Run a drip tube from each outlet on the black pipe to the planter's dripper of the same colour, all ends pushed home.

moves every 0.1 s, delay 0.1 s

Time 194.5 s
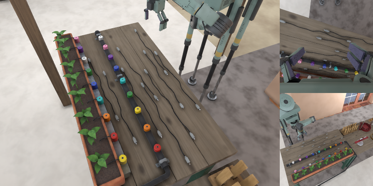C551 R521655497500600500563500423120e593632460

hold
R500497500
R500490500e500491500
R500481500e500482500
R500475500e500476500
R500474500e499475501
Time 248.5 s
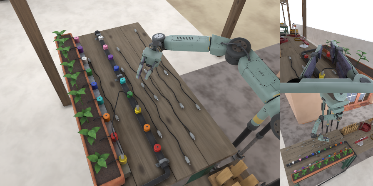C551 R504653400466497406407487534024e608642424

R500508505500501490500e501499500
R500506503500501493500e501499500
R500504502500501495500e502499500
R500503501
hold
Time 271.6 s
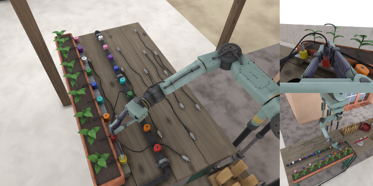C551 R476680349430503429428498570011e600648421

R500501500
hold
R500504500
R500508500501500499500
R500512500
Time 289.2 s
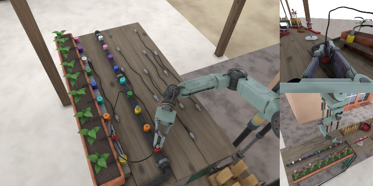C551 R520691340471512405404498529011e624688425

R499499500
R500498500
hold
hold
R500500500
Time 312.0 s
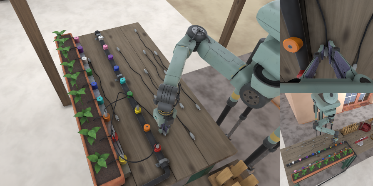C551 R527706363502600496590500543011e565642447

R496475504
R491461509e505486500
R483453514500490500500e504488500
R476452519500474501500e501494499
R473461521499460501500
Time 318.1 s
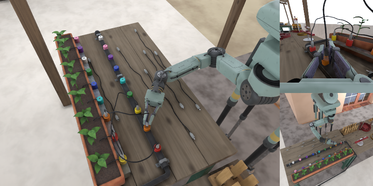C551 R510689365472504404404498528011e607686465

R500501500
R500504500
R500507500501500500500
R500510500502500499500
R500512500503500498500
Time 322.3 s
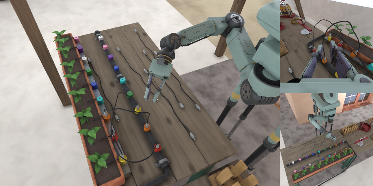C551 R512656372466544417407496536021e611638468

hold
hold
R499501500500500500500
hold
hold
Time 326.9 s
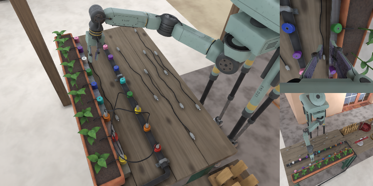C551 R437681462477597492411476462021e537647483

B494462500
B495466500
B495470500
B496475500
B497480500
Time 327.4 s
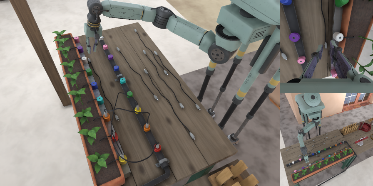C551 R432681479477597492411476462021e532647501

B498485500
B499490500
hold
hold
hold
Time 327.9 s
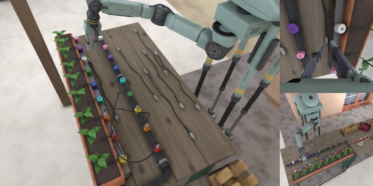C551 R430681485477597492411476462021e529647508

hold
hold
R499504499
R498509499
R497518498
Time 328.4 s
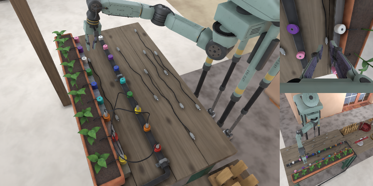C551 R430682484477597492411476462021e530647508

R495526497500499500500
R494534495500498500500
R493537495500497500500
R493537496500497500500
R493530497
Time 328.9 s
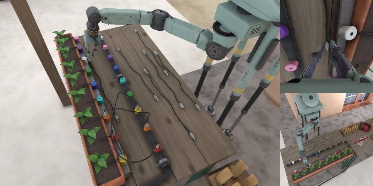C551 R427697482477597492412476459021e528654507

R495520498
R498511499
R499505499
R499503500
hold
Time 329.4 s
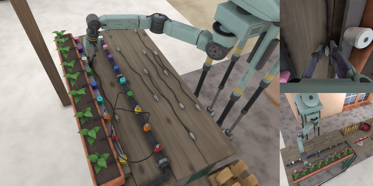C551 R426705482477597491413476458021e527659506

hold
R499502500500500500488
hold
hold
hold
hold
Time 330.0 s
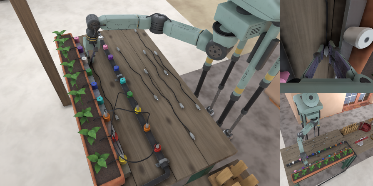C551 R425705482477597491412476458013e527659505

hold
R500500500500500500496
R502499501501500498500
R503497502503500495500
R504497502506500491500
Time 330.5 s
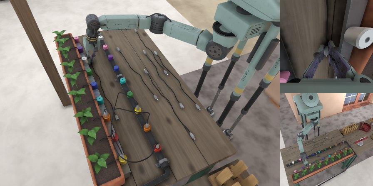C551 R426705482479597492412478458012e527658505

R504499501507500488500
R503501500507500488500
R502501500507500490500
R501501500505500494500
hold
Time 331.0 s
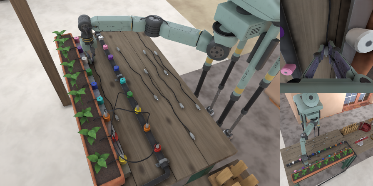C551 R427705482497600503410499457012e519654491

hold
hold
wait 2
R500500500500500500510
R500500500500500500509
hold
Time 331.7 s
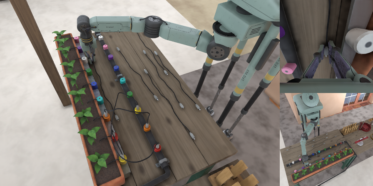C551 R427705482498600504410500457012e518653489

hold
R500501500
R500503499500501499500
R500504499
hold
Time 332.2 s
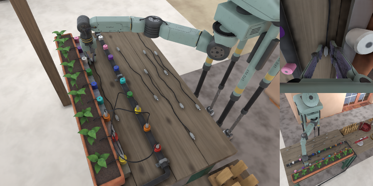C551 R427705482498600504410500457021e518653488

hold
R500501500500500500479
hold
hold
hold
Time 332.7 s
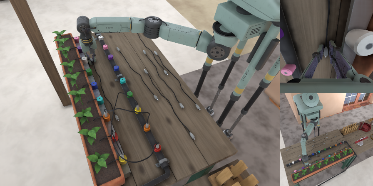C551 R427706482498600504410500457014e518654488

hold
hold
hold
hold
hold
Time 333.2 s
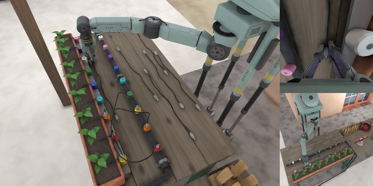C551 R427706482499600504410500457012e518654488

hold
R500496500
R500488501
R502475507500501500500
R504462517500503500500
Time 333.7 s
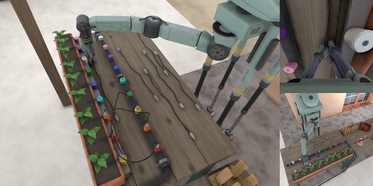C551 R427703483499600504410500457011e518653488

R507456533498510501500
R510459546496521503500
R511467555489530508500
R510476554478533515500
R509483551469532520500
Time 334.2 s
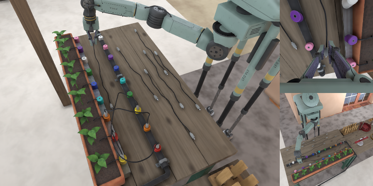C551 R431684503490599495401490489011e523644496

R508486544465527521500
R506489535468520518500
R504492523477511513500
R502496513487505508500
R500499505494502503500
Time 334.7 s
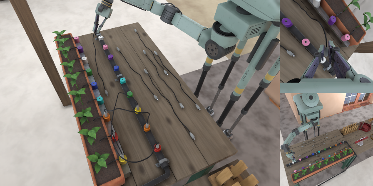C551 R435678520457581460411469533011e545656525

R500500500
hold
hold
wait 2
R499501499
hold
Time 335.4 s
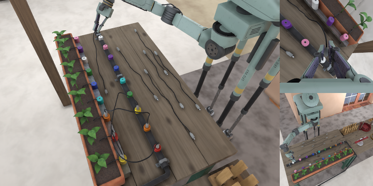C551 R435677521454578457412469537011e546658526

hold
hold
hold
R500501500499500501500
R499503499496501501500
R499506497491502502500
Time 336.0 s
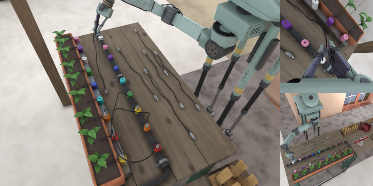C551 R435678521454577457412468537011e546658526

R498507496485503503500e509509506
R498507497480505505500e514508511
R500506500475508506500e523515514
R502505502471512508500e532525518
R503503508469516511500e541529521
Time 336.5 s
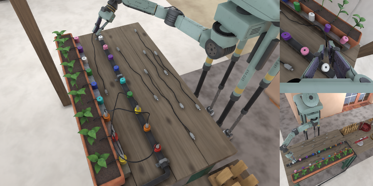C551 R434681520444556440419477554011e552663530

R505502514470518512500e546531519
R507503518474518513500e544531515
R508504520478517512500e539531509
R508506521482515511500e532529504
R507506519487512509500e523524501
